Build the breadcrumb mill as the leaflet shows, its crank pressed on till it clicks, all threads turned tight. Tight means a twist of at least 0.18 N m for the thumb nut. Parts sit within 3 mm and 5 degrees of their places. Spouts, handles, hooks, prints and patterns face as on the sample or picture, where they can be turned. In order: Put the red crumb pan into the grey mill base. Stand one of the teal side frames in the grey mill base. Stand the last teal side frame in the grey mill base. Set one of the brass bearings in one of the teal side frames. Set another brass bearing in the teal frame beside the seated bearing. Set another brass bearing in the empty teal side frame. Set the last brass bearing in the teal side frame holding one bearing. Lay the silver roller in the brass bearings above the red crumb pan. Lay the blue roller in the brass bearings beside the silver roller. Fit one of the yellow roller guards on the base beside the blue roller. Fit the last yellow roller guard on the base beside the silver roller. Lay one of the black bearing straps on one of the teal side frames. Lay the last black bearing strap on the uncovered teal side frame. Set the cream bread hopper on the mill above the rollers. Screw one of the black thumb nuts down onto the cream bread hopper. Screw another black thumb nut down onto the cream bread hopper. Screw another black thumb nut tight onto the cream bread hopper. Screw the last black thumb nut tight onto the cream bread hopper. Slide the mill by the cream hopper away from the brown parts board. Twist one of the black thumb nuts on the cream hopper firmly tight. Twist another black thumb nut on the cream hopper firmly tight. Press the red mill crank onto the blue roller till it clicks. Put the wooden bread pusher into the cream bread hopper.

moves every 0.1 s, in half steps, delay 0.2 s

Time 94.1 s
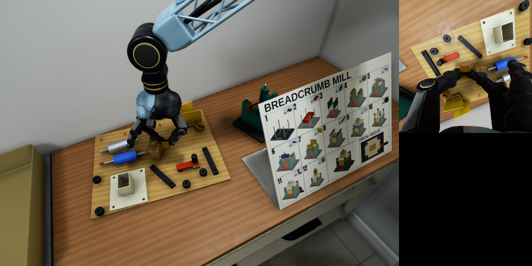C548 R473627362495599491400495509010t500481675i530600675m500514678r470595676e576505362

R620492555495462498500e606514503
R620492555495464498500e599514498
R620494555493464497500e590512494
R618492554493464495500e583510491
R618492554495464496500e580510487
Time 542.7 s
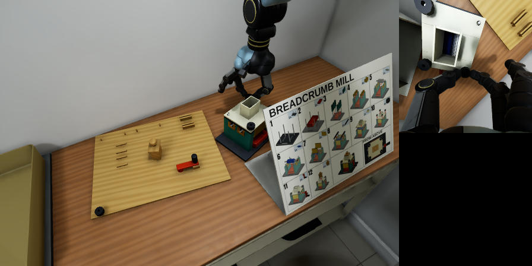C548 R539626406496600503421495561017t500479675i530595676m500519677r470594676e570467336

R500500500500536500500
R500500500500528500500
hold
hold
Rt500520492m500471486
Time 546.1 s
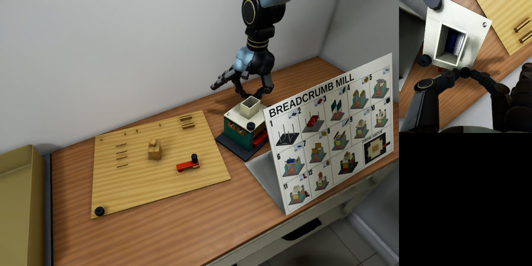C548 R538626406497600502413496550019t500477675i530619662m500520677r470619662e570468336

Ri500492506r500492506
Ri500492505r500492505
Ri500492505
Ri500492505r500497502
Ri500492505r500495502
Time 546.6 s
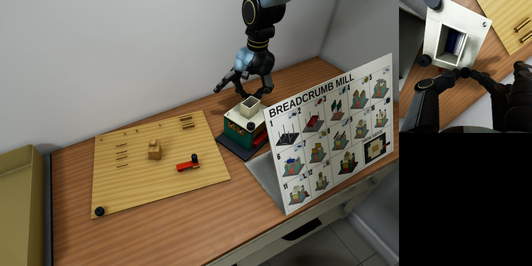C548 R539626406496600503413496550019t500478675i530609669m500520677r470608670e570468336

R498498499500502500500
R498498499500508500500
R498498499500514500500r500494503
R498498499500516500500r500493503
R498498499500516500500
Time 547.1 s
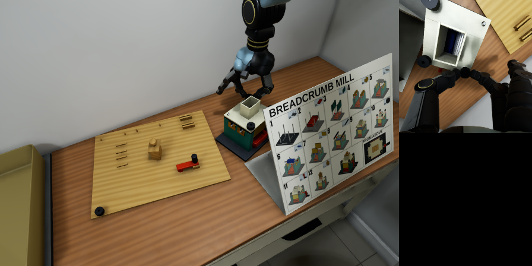C548 R539626406497600503416496554019t500478675i530600675m500519677r470601673e569468336

R498498499500516500500
R498498499502516501500
R498498499502518501500
R498498499500518500500
R498500499500516500500
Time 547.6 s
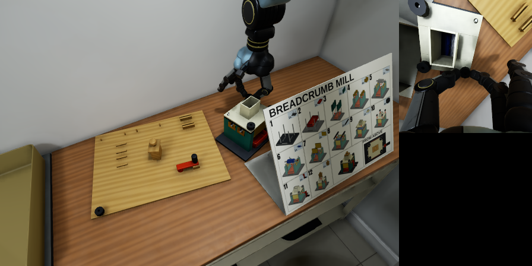C548 R539626406497600504424495565018t500478675i530600675m500519677r470595676e567468335

R498498499499516502500
R496498498499518502500
R498500499500518500500
R498498499500512500500
R498498499500508500500
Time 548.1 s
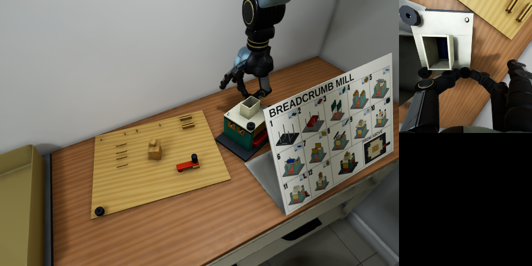C548 R539626406497600503435495576017t500478675i530600675m500518677r470595676e565468335

R498498499500508500500
R498498499
R498498499500506500500
R500498500500506500500
hold
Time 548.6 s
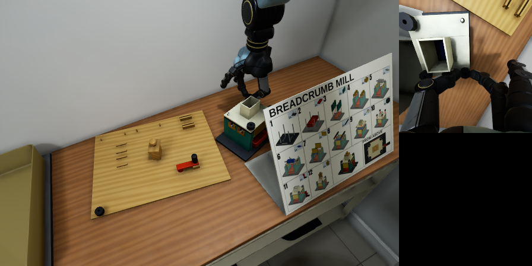C548 R538626406497600504440496580017t500478675i530600675m500518677r470594676e564468334

hold
Rt500520492m500470486
Rt500506498m500491497
Rt500499500m500500501
Rm500501500
hold
R500500500500502500500t500500499m500500499
Rt500497499m500502499
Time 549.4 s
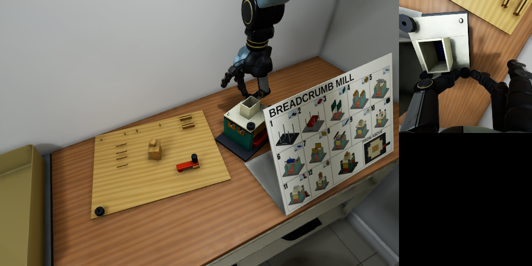C548 R538626406497600504442495581021t500476675i530600675m500521678r470595676e563467334

Rt500494500i500509494m500507500r500511494
Rt500492500i500514491m500508500r500520489
R500500500t500495501i500519487m500505501r500520489
Rt500498501i500516489r500515490
Ri500511491r500512491
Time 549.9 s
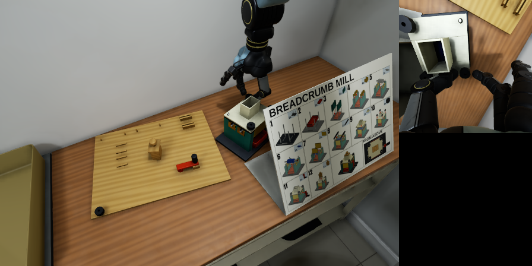C548 R538626406497600504442495582034t500470675i530609669m500527678r470608669e563467334

Ri500507494r500509493
Rt500501500r500507495
R500498500
R500488500
R500474500r500501499
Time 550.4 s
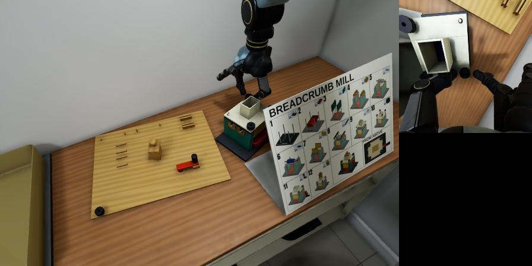C548 R538626406497600504442496582035t500469676i530624658m500528678r470624658e563468334

R499452497
R497434492500496500500r500502498
R489424480500488500500
R480430465500480500500
R469458447500470500500
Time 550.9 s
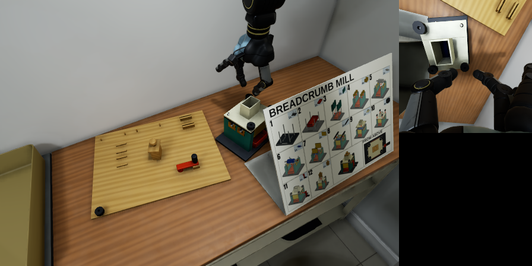C548 R538615405497600504440495580035t500470676i530624657m500528678r470623659e565462328

R455490430498462499500r500503497
R434516421498460499500
R419528416500462500500
R406532417500468500500
R399532422500474500500
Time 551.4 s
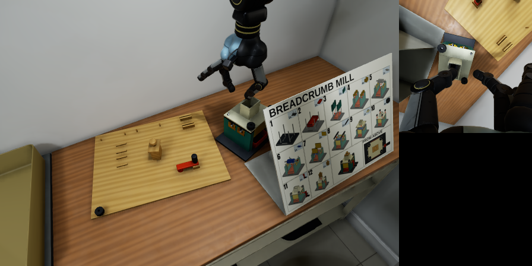C548 R523610385496600503417495555035t500470676i530624657m500528678r470623659e563454317

R394532427498478499500
R393532431500482500500
R392532433500484500500
R392532433500484500500
R391532435499486502500
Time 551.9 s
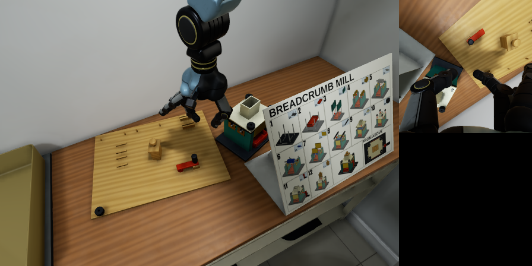C548 R494619366497600502407496537035t500470676i530624657m500528678r470622659e547458314

R391532435499486502500
R392532433499486502500
R392532433499484502500
R392532433502484501500
R391530435502486501500
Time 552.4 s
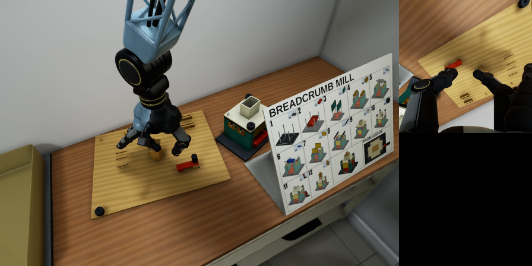C548 R468627350496600501403496525035t500470676i530624657m500528678r470622659e531465311

R391532435499486502500
R393532435499484502500
R397532437501484503500
R399532436501486503500
R412530446499488502500
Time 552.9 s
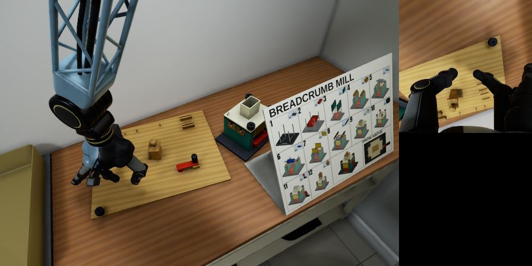C548 R438636332496600501401496511035t500470676i530624657m500528678r470622659e512477305

R429526458500490500500
R452522470
R469520480501496503500
R486516492
R496512498
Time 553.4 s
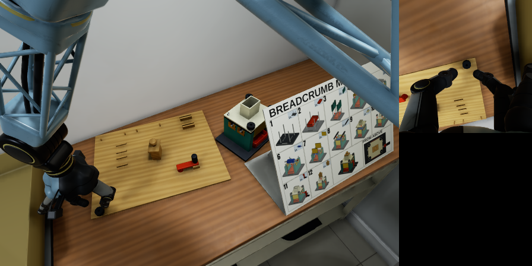C548 R419643320497600501400497503035t500470676i530624657m500528678r470622659e498489299

hold
R502502501
hold
hold
hold
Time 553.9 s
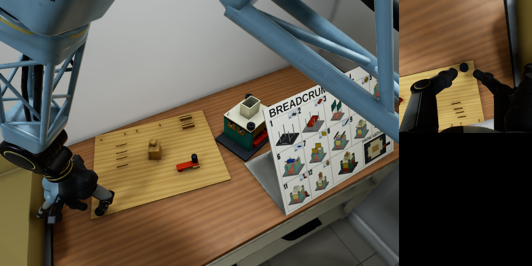C548 R418646319496600501400496502035t500470676i530624657m500528678r470622659e496491299

R501508503498498499500t500502500m500498500r500502498
R503520503m500496499
R503532503t500505499i500495504m500491498r500499500
R502534501t500501500i500501500m500499500r500503497
R502526501r500505496
R502516501m500504501r500503497
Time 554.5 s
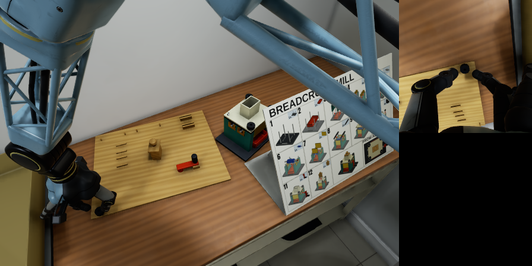C548 R418650320496600500400496501029t500472676i530624658m500524677r470621660e495494301

R500508500500498500500r500505496
Rr500502498
hold
hold
hold
